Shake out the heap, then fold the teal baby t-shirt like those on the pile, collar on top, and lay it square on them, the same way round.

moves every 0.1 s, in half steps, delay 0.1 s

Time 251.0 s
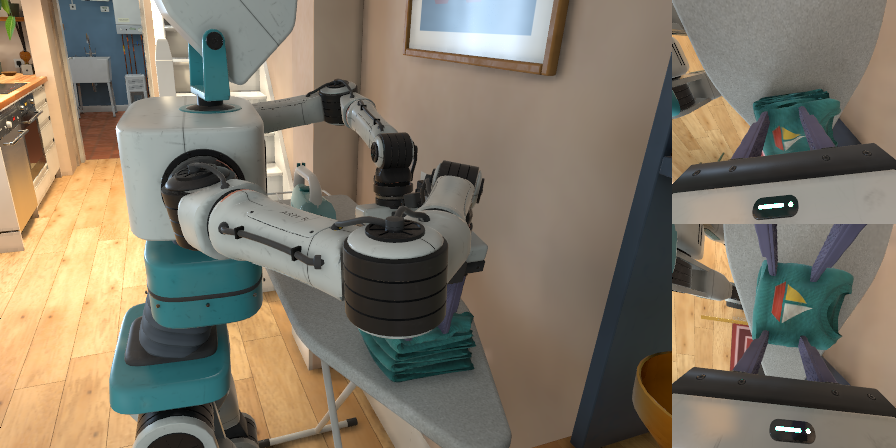C523 R538621421495599514594500533056e513552342 L528621449506599485594500533056e502544530

R500510500 L500510500
R500510500 L500510498
R500512500 L500510498
R500512500e500498500 L500512500
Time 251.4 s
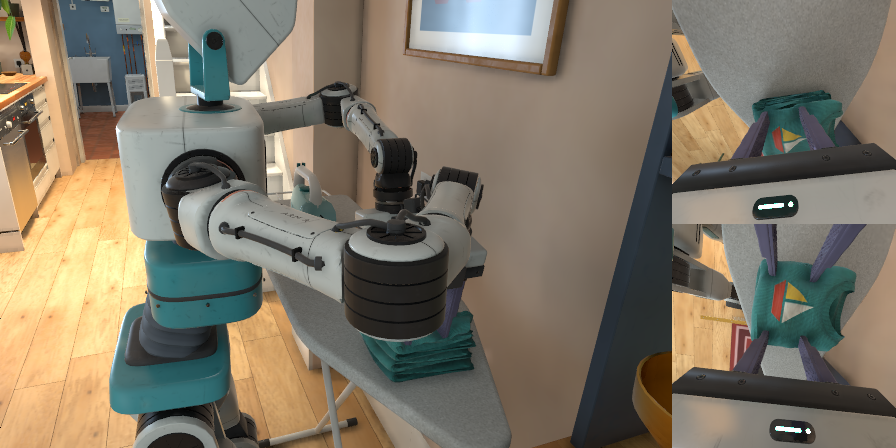C523 R538623421495599515594500533056e513553342 L528623449506599485594499533056e502545530

R500510500e500498500 L500512500
R500512500 L500514500500500502500
R500514500 L500516500
R500500500 L500498500
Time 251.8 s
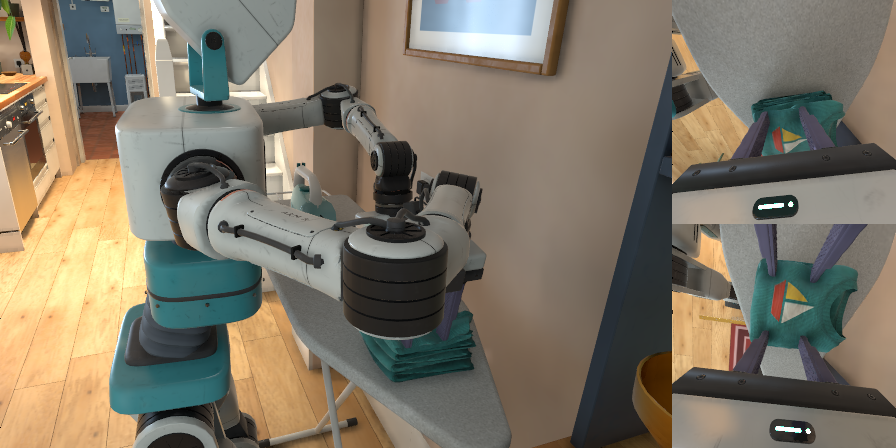C523 R538624422496599515594499533056e513553342 L529624449506599485594500533056e502546530

hold
L500504500500500500500
hold
R500502500 L500502500
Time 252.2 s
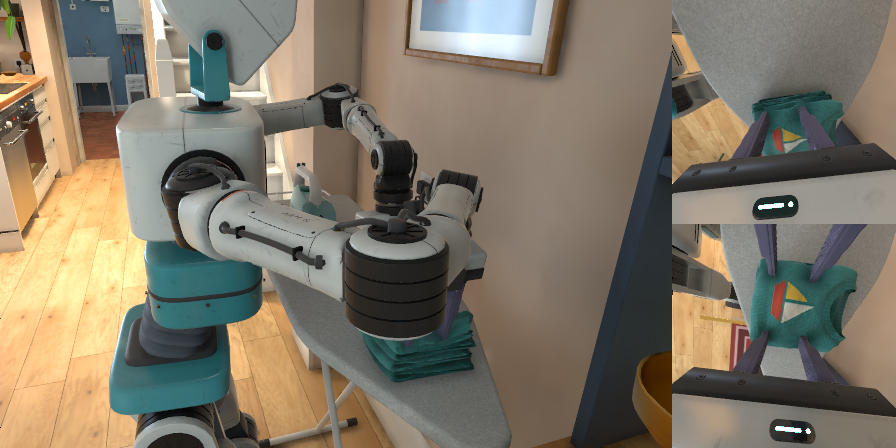C523 R538623421495599515594500533056e513553342 L529623449506599485594499533056e502546530

hold
R500500500 L500500500
R500496500 L500496500500500502500
R500490500 L500490500
R500482500502500500500 L500484500
